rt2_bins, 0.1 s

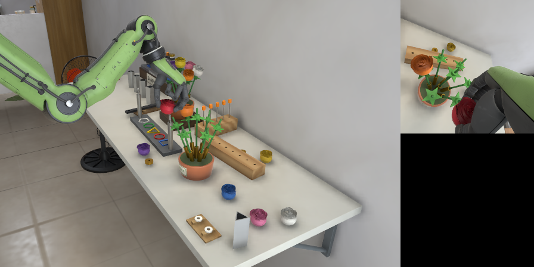R 545 -359 1103, -21 7 -97, 67 -72 -20, 35, tips 15 22 124, 24 72 125, 5 71 125, -10 42 56. Base. Camera -115 -1060 1492, 68 59 -45, 66 -75 2

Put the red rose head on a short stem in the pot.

0 128 128 128 128 128 128 202 128 128 128 128 128 128 128 128 128 128 128 128 128 128 124
